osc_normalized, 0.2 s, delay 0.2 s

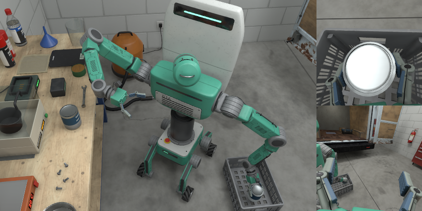R 397 -67 1029, -5 99 -9, 99 4 -9, 116. L 33 618 183, 42 58 -70, 81 -59 0, 87. Base. Camera 1114 454 1998, -59 -34 -74, -50 86 0

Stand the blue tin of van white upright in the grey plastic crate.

[0.000, 0.000, 0.000, 0.000, 0.000, 0.000, -1.00, 0.011, 0.002, -0.177, 0.000, 0.000, 0.000, -0.33, 0.000, 0.000, 0.000]
